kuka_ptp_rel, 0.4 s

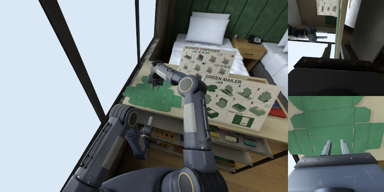R joints 8 65 20 44 -46 69 42, 697 -247 85, 15 -8 -99, -48 -88 0, 30. L joints -36 94 -1 100 9 -94 -104, 473 -157 8, 88 -48 0, 0 0 -100, 30. Torso joints 533. Base. Head -12 47. Camera 52 -18 726, 67 -14 -73, -21 -98 0

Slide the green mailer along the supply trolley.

R: PTP_REL {A1 0.27, A2 7.80, A3 -1.28, A4 -6.84, A5 0.00, A6 -2.49, A7 -1.89}
L: PTP_REL {A1 0.10, A2 1.15, A3 0.10, A4 -1.65, A5 0.45, A6 0.41, A7 -0.17}
